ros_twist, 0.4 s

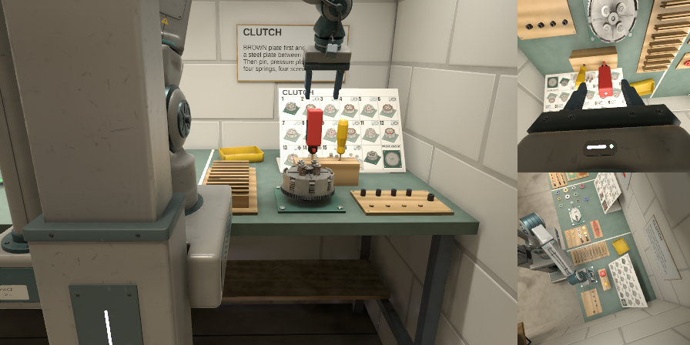R 399 -358 1058, 35 0 -94, 0 100 0, 64. Base. Camera -573 -177 1155, 95 -2 -31, -1 -100 1

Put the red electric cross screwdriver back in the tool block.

twist: {linear: {x: -0.013, y: 0.001, z: 0.006}, angular: {x: 0.00, y: 0.00, z: 0.00}}
gripper: {position: 0.064}
cmd_vel: {linear: {x: 0.000, y: 0.000}, angular: {z: 0.000}}
